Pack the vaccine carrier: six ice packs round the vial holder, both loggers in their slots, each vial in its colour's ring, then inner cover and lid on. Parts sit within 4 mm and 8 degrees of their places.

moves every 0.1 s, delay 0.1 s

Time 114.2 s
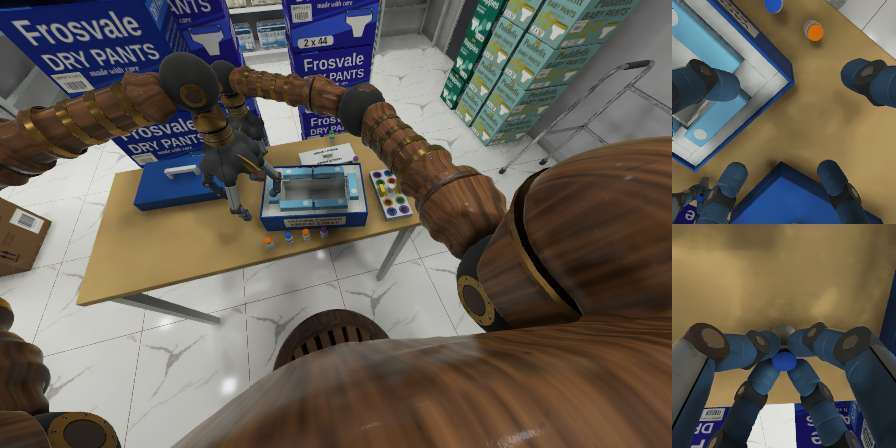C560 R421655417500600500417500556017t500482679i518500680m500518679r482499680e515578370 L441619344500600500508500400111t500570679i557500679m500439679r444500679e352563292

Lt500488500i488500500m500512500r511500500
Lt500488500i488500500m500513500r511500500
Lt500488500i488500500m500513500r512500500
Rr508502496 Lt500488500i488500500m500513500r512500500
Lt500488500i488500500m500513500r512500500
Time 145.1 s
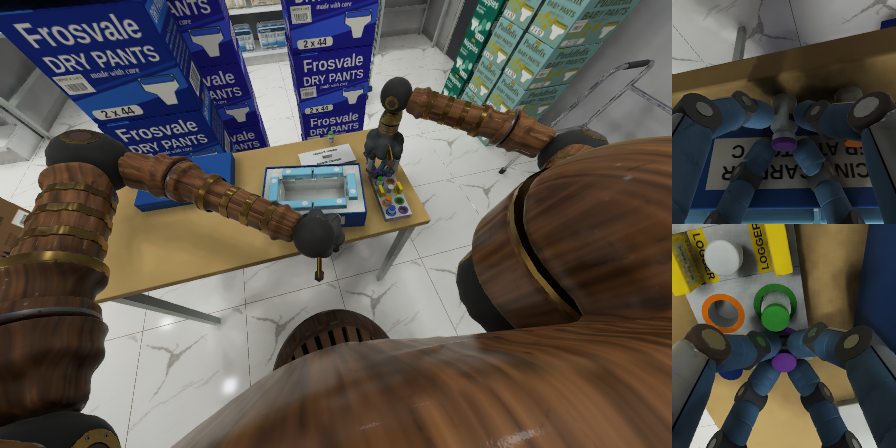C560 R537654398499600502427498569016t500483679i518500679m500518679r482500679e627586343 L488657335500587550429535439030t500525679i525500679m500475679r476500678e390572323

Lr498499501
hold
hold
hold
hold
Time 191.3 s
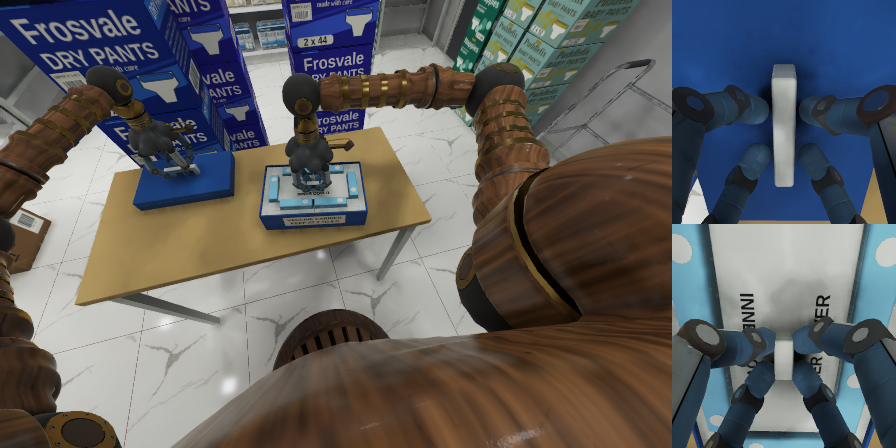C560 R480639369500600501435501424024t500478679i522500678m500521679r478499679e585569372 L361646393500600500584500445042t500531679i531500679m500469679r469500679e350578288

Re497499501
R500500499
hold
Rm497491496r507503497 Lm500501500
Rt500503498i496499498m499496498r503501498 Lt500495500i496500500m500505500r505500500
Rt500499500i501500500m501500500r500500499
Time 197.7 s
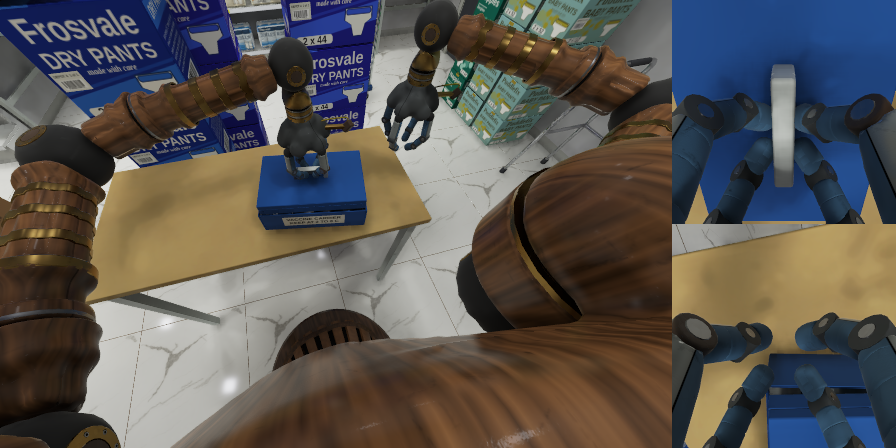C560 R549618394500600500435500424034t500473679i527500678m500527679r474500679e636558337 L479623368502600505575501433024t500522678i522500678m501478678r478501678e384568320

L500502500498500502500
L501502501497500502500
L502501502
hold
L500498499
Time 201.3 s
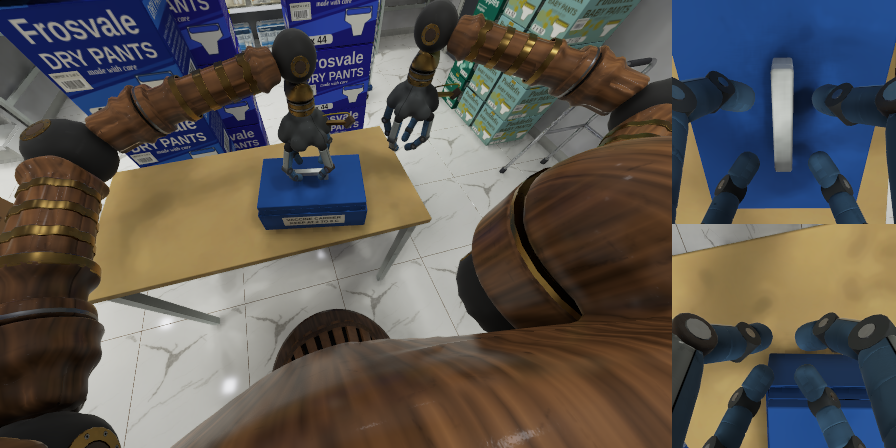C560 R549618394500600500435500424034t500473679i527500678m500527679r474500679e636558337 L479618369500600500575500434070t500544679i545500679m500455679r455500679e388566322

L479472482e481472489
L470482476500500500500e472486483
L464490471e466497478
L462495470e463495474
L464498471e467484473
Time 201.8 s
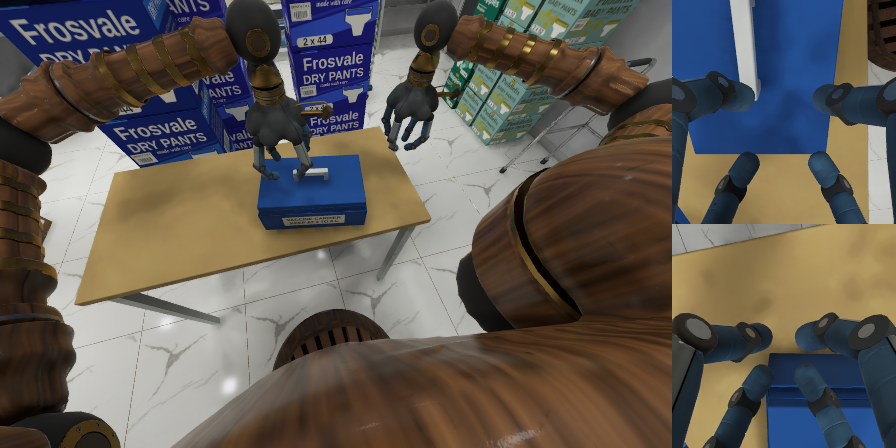C560 R549618394500600500435500424034t500473679i527500678m500527679r474500679e636558337 L465608357500600501575501433070t500544679i545500679m500455679r455500679e374554314

L469499474e472486475
L476500479e478498480
L482500486e485502486
L489500491
L495500495
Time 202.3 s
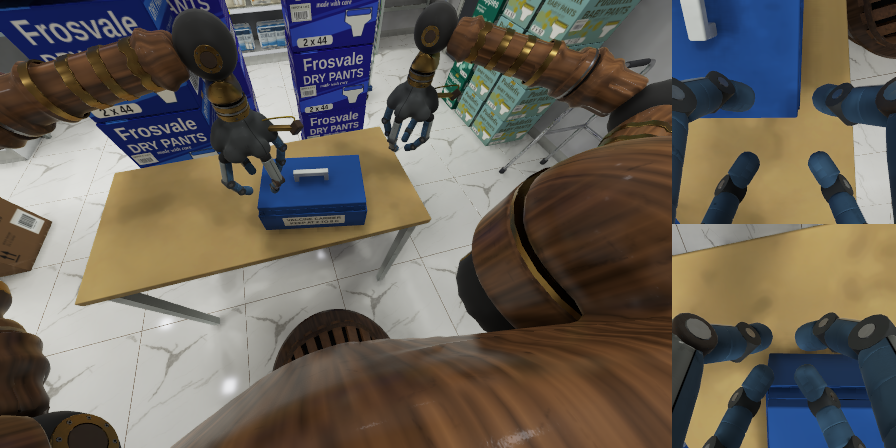C560 R549619394500600500435500424034t500473679i527500678m500527679r474500679e636559337 L451608347500600501575500433070t500544679i545500679m500455679r455500679e359550301

hold
hold
hold
hold
hold
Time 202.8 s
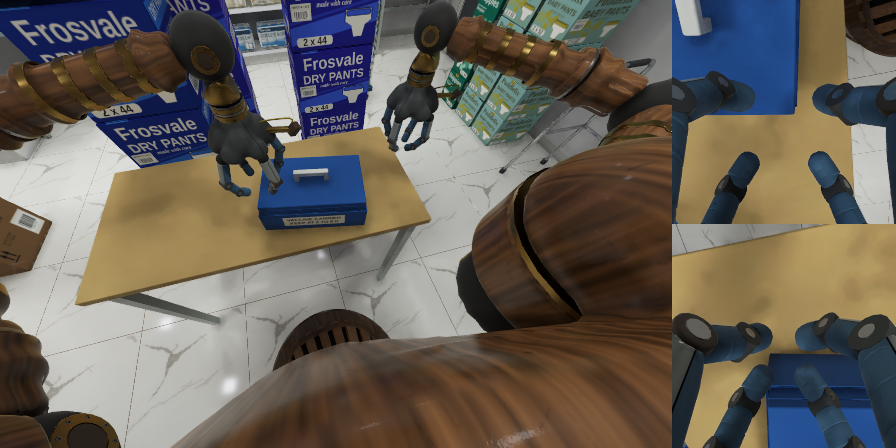C560 R549619394500600500435500424034t500473679i527500678m500527679r474500679e636558337 L451608346500600500575500433070t500544679i545500679m500455679r455500679e358550300

hold
hold
hold
hold
hold
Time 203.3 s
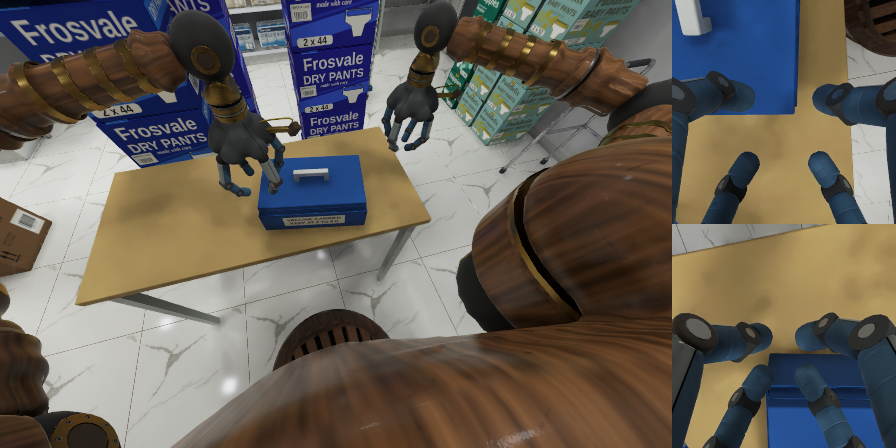C560 R549619394500600500435500424034t500473679i527500678m500527679r474500679e636558337 L451608346500600500575500433070t500544679i545500679m500455679r455500679e358550300

done
